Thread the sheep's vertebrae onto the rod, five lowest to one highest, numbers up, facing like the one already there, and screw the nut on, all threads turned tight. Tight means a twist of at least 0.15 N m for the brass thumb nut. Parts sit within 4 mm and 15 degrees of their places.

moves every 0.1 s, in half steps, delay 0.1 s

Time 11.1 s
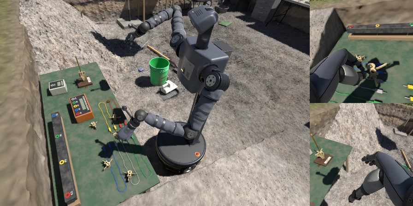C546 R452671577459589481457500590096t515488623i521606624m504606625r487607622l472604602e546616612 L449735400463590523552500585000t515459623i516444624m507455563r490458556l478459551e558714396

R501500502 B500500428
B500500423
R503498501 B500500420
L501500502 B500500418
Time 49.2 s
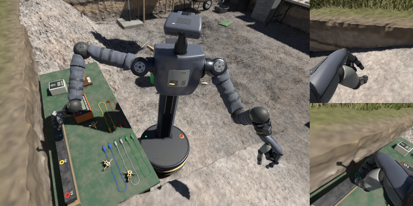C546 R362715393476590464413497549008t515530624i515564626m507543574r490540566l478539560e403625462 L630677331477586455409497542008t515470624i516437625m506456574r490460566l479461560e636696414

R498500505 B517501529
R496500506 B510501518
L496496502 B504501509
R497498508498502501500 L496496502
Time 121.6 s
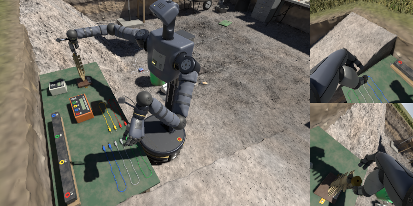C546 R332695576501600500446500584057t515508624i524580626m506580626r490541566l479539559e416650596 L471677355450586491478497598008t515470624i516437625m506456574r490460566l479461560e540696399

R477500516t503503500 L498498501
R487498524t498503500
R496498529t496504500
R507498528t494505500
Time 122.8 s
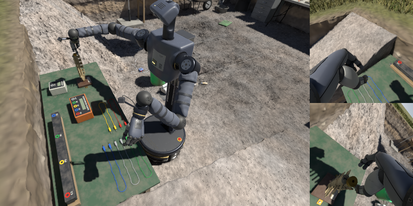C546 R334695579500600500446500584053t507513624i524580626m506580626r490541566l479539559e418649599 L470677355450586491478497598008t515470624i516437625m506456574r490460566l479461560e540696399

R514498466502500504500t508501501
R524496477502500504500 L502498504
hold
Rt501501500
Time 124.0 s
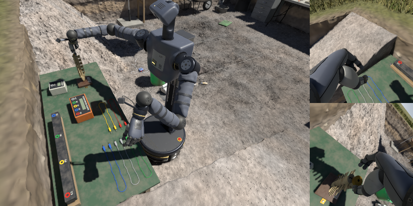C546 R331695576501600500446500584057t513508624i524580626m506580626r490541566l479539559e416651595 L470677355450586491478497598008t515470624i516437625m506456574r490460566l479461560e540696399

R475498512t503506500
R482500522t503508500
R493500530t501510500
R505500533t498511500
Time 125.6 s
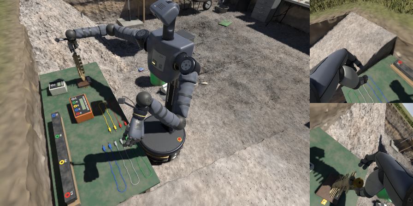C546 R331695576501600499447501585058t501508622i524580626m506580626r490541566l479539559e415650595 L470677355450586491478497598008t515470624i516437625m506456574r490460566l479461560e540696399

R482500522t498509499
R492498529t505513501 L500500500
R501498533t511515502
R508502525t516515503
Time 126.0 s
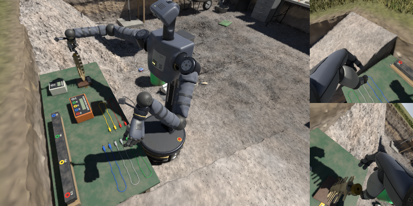C546 R329694581500600500446500584054t494512621i524580626m506580626r490541566l479539559e416650595 L471677354450586491478497598008t515470624i516437625m506456574r490460566l479461560e540696399

R519504511t515510502
R526500498t512504501
R527498487t512500501
R520498481t511497501 L500500500
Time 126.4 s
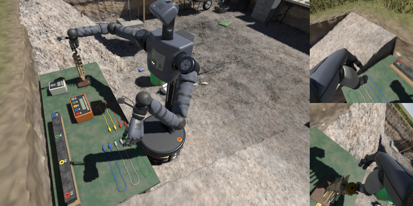C546 R333695582500600500446500584042t511523623i524580626m506580626r490541566l479539559e419649599 L470677354450586491478497598008t515470624i516437625m506456574r490460566l479461560e540696399

R506500477t510493502
R493502472t508491502
R482500469t509490502
R472500471t511492501 L500502496
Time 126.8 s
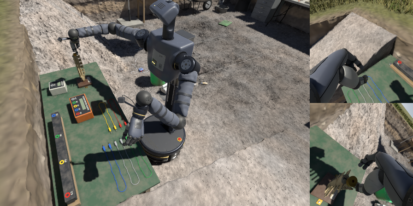C546 R334695578501600500446501584053t511513624i524580626m506580626r490541566l479539559e417649598 L470677355450586491478498598008t515470624i516437625m506456574r490460566l479461560e540696399

R466502486t513498500
R470502506
R481500521t497502500
R494498528t493502500 L502498504
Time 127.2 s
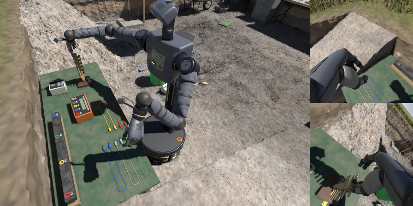C546 R328695578501600500446501584054t522511625i524580626m506580626r490541566l479539559e414651593 L470677354450586491478497598008t515470624i516437625m506456574r490460566l479461560e540696399

R503498528t493502500
R512498525t492502500
R524500521t490503500
R531500518 L502498504
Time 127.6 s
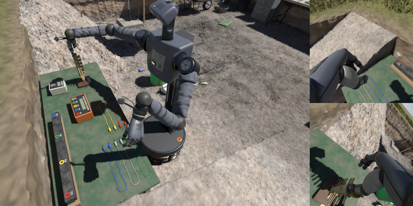C546 R328695581500600499446501584054t528511625i524580626m506580626r490541566l479539559e416650596 L470677354450586491478497597008t515470624i516437625m506456574r490460566l479461560e540696399

R537500511t486503500 L503496505
R535500503t481502500
R530500492t476499500
R521500485t473495500
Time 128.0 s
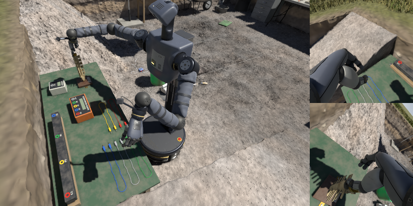C546 R331695579499600499448501585044t535522623i524580626m506580626r490541566l479539559e418649598 L469677354450586491478497598008t515470624i516437625m506456574r490460566l479461560e540696399

R513500482t470491500
R517498480503496501500t473494499
R522498471503498505500t479502496 L505496502
R518502473t498501500
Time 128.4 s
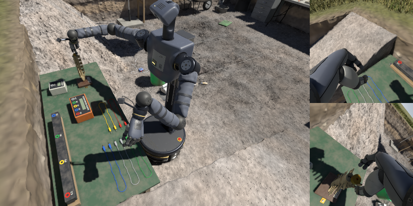C546 R335694576499600500447500585054t505512623i524580626m506580626r490541566l479539559e417650597 L470677355450586491478497598008t515470624i516437625m506456574r490460566l479461560e539696399

R509502482501498502500t510501502 L501502497
R502500490t514501503
Rt509501501
Rt504501500i500499500m500499500
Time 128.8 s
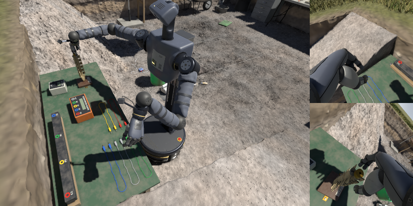C546 R336695572498600501446498584052t513513625i524580626m506580626r490541566l479539559e417650598 L470677354450586491478497598008t515470624i516437625m506456574r490460566l479461560e540696399

R497500504499472498500t502509500i500490500m500490500
R493500504499428494500t501504500i499497500m500498500 L498500501
R496498506500398496500t501515498i499492499m500493498r500500498l500501498 L499498503
R502498504499390498500t500504500m500494500r500499500l500500501
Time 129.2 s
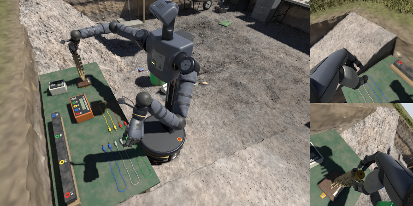C546 R335695572501600500415501553039t515521624i523574626m506575625r490541565l479539559e424645605 L470677354450586491478497598008t515470624i516437625m506456574r490460566l479461560e540696399

R503498501500396500500t500503500i500495500m500495500l500500501
R500498500498406501500i501500500m500501500r500500501
R497500499498414501500t501513497i500494499m500495498r500501499l500500498
R498498501498420501500t500503500i500498500m500498500r499500500l500500499
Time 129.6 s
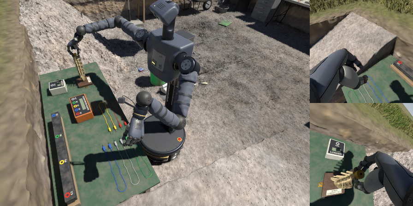C546 R336695573501600501400501493031t515525624i524570625m506571625r490540566l479539560e430640611 L470677355450586491478497598008t515470624i516437625m506456574r490460566l479461560e540696399

R500498500499422503500t501509498i499495499m500494499r500500499l500500498
R499498503499424503500t499495501i500502500m500501501r500500501l500500501 L500500500
R498500501500420500500t499494501
R499500498500416500500t498493501i500503501m501502501
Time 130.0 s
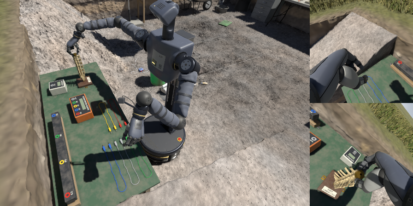C546 R336695573500600501425501434027t515526624i524568625m506568625r490540566l478539559e428642609 L470677355450586491478497598008t515470624i516437625m506456574r490460566l479461560e540696399

R500500496498430501500t499503500i500497500m500496500
R501500497498462501500t500506500i500496500
Ri500495500m500495500
Rt501500500i500496500m500495500
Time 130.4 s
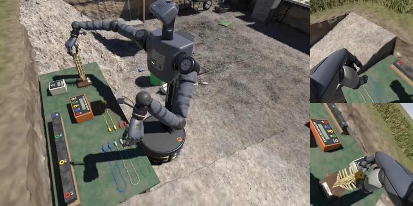C546 R335695572500600500450500413023t515527625i524566625m506565625r490540566l478539559e423646604 L470677355450586491478497598008t515470624i516437625m506456574r490460566l479461560e540696399

Rt500499500i500496500m501500500
Rt501506499i500498500m500497499
Rt502520494i499494498m499492496r500500498l501500498
Rt503531489i498488496m499486494r500500497
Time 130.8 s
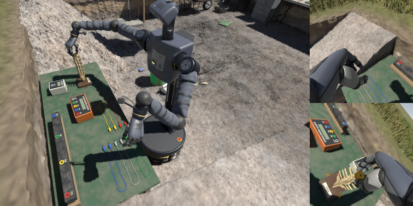C546 R335695572500600500450500413021t515527625i524563626m506564626r490540566l478539559e423646604 L470677355450586491478497598008t515470624i516437625m506456574r490460566l479461560e540696399

R501500502502516499500t502525491i498490496m499488495r500500497l501501497
R500500500502548499500t502523492m500488495r500500497
R501500502500574500500r500500497l500500498
R501498502501580502500r500500497l500500498
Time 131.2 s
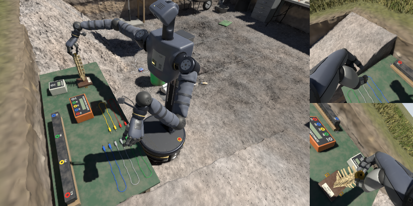C546 R335695573501600501432501427019t515530624i523563625m506564625r490540562l479540556e425644607 L470677355450586491478497598008t515470624i516437625m506456574r490460566l479461560e540696399

R501500502500578500500t503526490i498488496m499486494r500500497l500500498e525484523
R501500502500578500500t503529488i498486495m499485493l500501498
R500500500500580500500t504532486i498484494m499483492r500501497l500501498
R501500502500582500500t503531487l500501498
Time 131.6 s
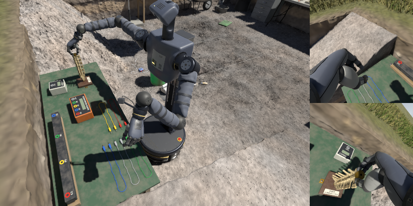C546 R336695572501600500401501484018t515531624i524563625m505564625r490541558l479541553e431640612 L470677355450586491478497598008t515470624i516437625m506456574r490460566l479461560e540696399

R501498502500586500500l500501498
R501498502500596500500r499501499
R501498502500606500500
R501498502500612500500t502526490i497486496m501486494r500501499
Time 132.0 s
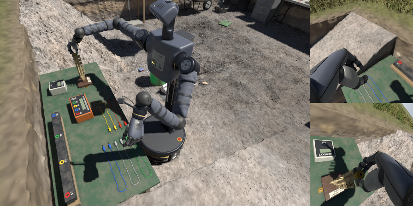C546 R335695572500600500409500542018t515531624i524563625m505564625r490542557l478542551e427643609 L470677354450586491478497598008t515470624i516437625m506456574r490460566l479461560e540696399

R501498502500612500500t502522492i498489496m501488495r500501499e435536423
R502498504502610499500
R503498501502596499500t502523492i498489496
R504498500502556499500i498490497
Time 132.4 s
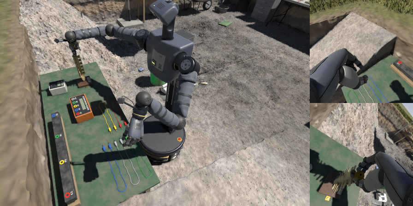C546 R335695572500600500468500595019t515530624i524562625m507564625r490543556l478542551e414651593 L470677355450586491478497598008t515470624i516437625m506456574r490460566l479461560e540696399

hold
R505498502500502500500
Rt502525491i497488496m499487495
Rt502529489i497486495m499486494
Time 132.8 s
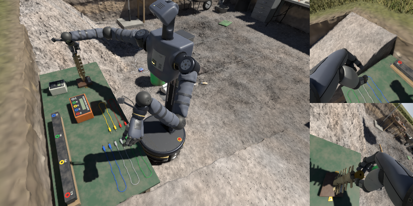C546 R335695572500600500484500599019t516530624i524563625m507564625r490543556l478542551e410653586 L470677355450586491478497598008t515470624i516437625m506456574r490460566l479461560e540696399

Rt501520493i498491497m499490496
Rt500504499i500498499m500498499
Rt500499500i500501500m500501500
Rt500498500i500502500m500502500
Rt500497500i500503500m500503500
